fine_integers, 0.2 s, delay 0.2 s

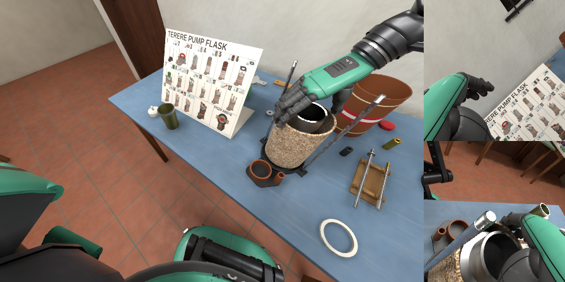R 478 -95 182, 1 0 -100, -43 90 0, 96, tips 15 -18 120, 21 114 119, 4 113 123, -12 109 121, -28 106 101. L 431 371 471, 30 -21 -93, -76 54 -36, 96, tips 15 12 123, 21 -106 124, 4 -106 125, -13 -107 122, -28 -104 102. Base. Head 19 41. Camera 179 27 448, 53 24 -81, 31 -95 -8
47758,-9474,18215,-6910,30588,32,9600,1517,-1820,11971,2111,11429,11879,431,11260,12332,-1214,10870,12110,-2848,10629,10102,43119,37078,47127,-13445,26037,-4841,9600,1507,1203,12308,2108,-10568,12423,401,-10622,12529,-1252,-10689,12155,-2813,-10439,10221,0,0,0,3300,7213

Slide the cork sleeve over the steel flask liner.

47740,-9488,17033,-6911,30589,33,9600,1150,-525,12271,1984,10504,12226,413,9881,12577,-1112,10370,12215,-2846,10642,10126,43149,37079,47104,-13448,26040,-4837,9600,1507,1203,12308,2108,-10568,12423,401,-10622,12529,-1252,-10689,12155,-2813,-10439,10221,11,-1,2,3300,7211
